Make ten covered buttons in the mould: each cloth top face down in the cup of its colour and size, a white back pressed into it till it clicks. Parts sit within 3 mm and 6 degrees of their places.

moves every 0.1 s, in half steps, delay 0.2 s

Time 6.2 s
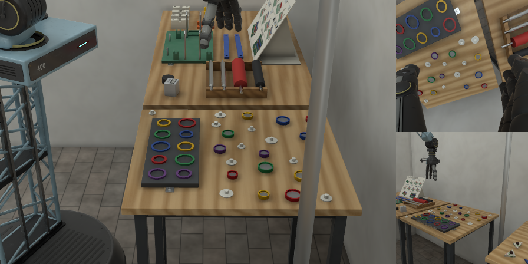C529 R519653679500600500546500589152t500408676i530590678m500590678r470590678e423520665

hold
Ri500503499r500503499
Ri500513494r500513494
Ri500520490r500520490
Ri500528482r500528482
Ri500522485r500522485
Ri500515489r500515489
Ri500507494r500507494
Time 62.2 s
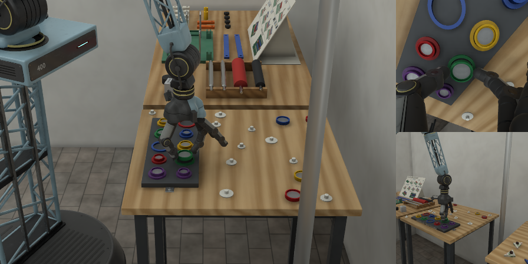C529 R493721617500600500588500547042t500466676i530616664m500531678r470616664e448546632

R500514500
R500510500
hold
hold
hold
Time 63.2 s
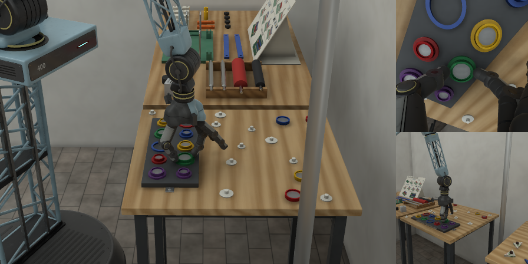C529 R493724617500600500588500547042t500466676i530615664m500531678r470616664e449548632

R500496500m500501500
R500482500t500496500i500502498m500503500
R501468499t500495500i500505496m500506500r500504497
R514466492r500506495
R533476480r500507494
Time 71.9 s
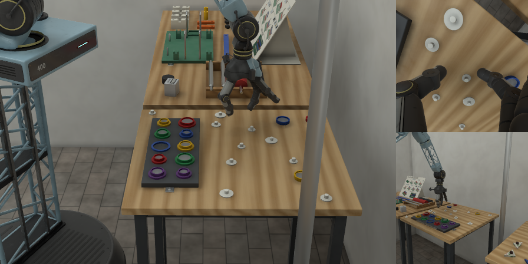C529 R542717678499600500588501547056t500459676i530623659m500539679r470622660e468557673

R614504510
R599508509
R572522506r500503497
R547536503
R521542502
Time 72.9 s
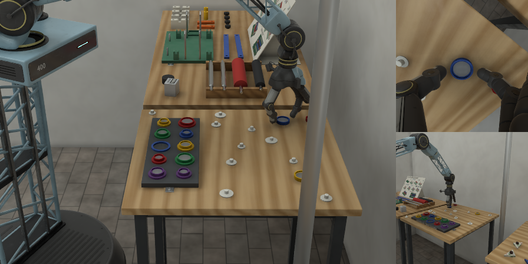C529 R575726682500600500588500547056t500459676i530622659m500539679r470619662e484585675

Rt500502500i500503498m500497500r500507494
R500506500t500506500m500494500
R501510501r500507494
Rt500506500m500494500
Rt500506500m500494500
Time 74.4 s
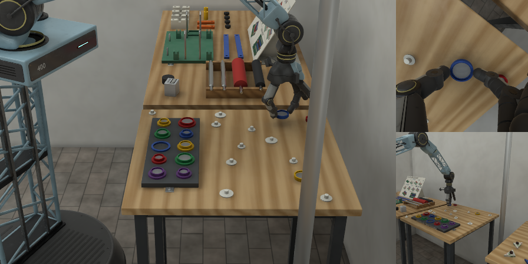C529 R573720681501600500588500547042t500466676i530617663m500531678r470621661e483581675

R395496453500510503500
R386498449499512501500
R381498447500512500500
R378500447501512501500
R379500444500512503500
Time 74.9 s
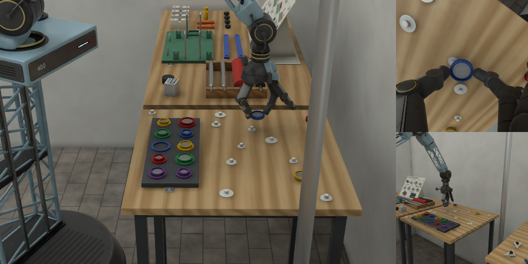C529 R546717669501600500593499538042t500466676i530616664m500531678r470613666e470560669

R380500446500512503500
R381498447500512503500
R380500446500512503500
R380500446500512503500
R380500448500510500500
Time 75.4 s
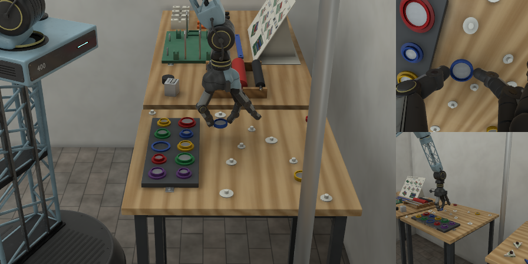C529 R518717656501600500596499528042t500466676i530616664m500531678r470613666e461549663

R381498447500510500500
R383498446500512503500
R394500452500512503500
R409502459500510503500
R432502468
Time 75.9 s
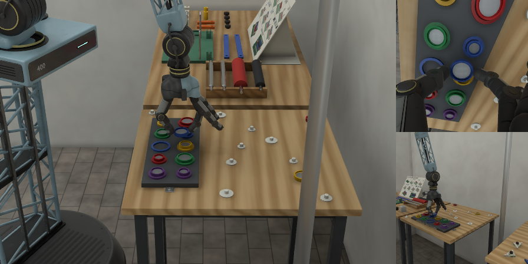C529 R487717643501600500598499518042t500466676i530616664m500531678r470613666e449540653

R455506479500504500500
R478516491
R492526497500502503500
R500520500
hold
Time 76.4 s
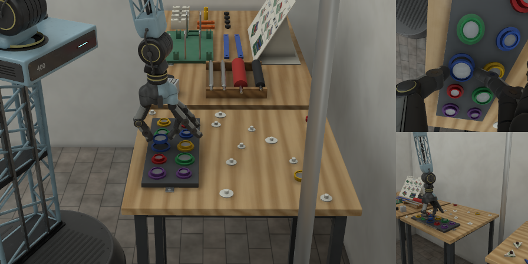C529 R474719637501600500599499514042t500466676i530616664m500531678r470613666e444538646

hold
hold
R501502499
R502506496
R500512497
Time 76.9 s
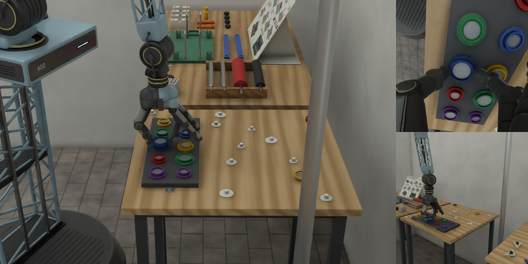C529 R474721637500600500599500514042t500466676i530616664m500531678r470613666e447540646

R500514497
R500510500
hold
hold
hold
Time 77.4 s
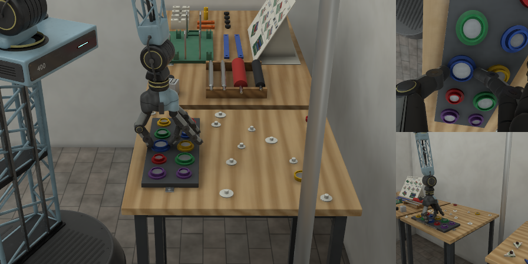C529 R474724636500600500599500514042t500466676i530616664m500531678r470613666e449542645

Rt500501500m500499500r500503498
R500498500t500501500m500499500r500501500
Rt500499500m500501500
Rt500499500
Rt500498500m500501500
R500498500t500498500m500501500
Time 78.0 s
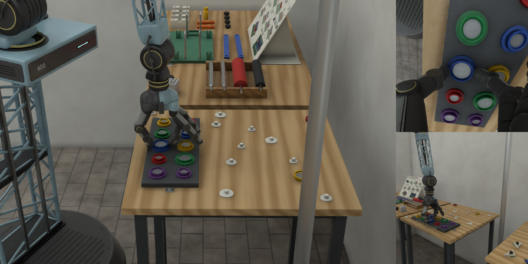C529 R474724636500600500599500514044t500465676i530616664m500532678r470613666e449542645

R500486500t500495500m500505500
R500472500t500496500i500505497r500506496
R507462507i500507495r500508494
R514462515i500507495r500509493
R514476512i500504496r500506495
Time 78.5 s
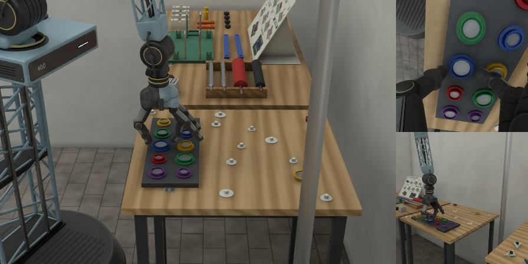C529 R475720636500600500599500514052t500461676i530618662m500536678r470616664e447540646

R504490504500500500500r500504497
Ri500502498
R500500500
hold
Rt500492502m500508502
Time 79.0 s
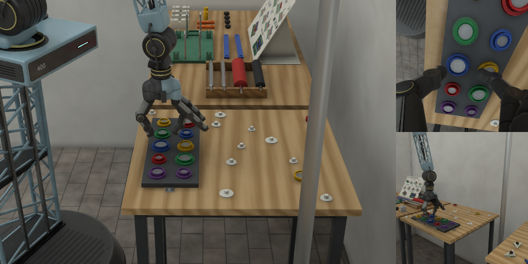C529 R476716638500600500599500514054t500461676i530624657m500537678r470623658e443536649

Rt500475505m500525504r500502498
Rt500458503m500540502
Rt500455498m500543498
Rm500531496
Rt500482495
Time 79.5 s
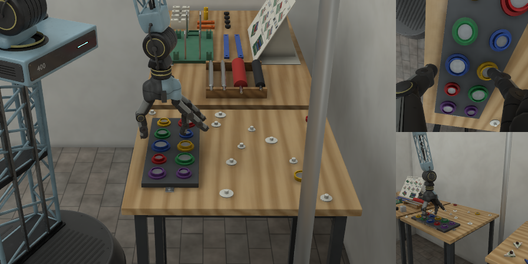C529 R477716638500600500599500514125t500426681i530625657m500574682r470623659e443536649

Rt500491497
hold
R500500500500500497500t500499499m500499499r500502498
R500500500502498493500t500505500m500495500
R500500500502498487500t500508500m500492500
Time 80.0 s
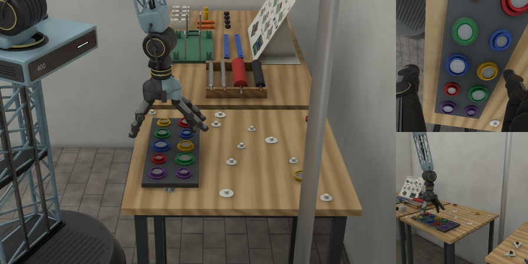C529 R477716638500600500599500514152t500407676i530625657m500590679r470623659e443536649

R503500503502498490500t500510500m500490500
R505500506502498496500t500510499m500490499
R511502512500496500500t500509499m500490499
R511502512500494500500t500507499m500490499
R514502515500492500500t500506500m500490500
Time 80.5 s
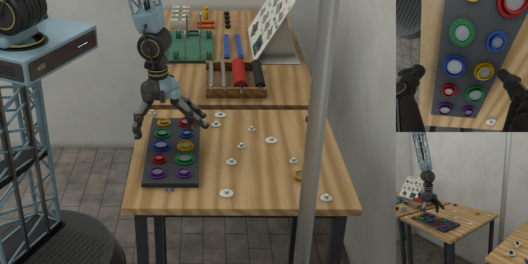C529 R478716639506600501598494516130t500421676i530625657m500575678r470622659e442536646

R517500515500492500500t500506500m500489500
R519500518500492500500t500507500m500489500
R521500519500490500500t500508500m500488500
R522502520500490500500t500508500m500488501
R522502520500488500500t500509500m500488501
